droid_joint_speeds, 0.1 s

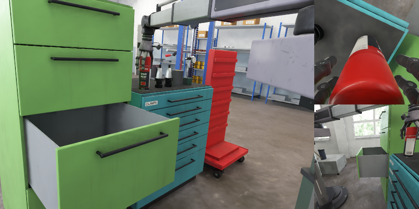R joints 67 243 243 2 -88 -137, 438 -895 950, 5 -3 -100, 35 94 -1, 88, tips 19 -52 147, 18 52 146, -18 52 146, -18 -52 146. Torso joints 865. Camera 367 402 1047, -1 -97 -24, -100 0 7

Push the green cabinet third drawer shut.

[0.12, -0.053, -0.053, 0.45, 0.38, -0.17, 0.30, 0.000, 0.000, 0.000, 0.000, 0.000, 0.000, 0.000, 0.000, 0.000, 0.000, 0.000, 0.000, -0.006]
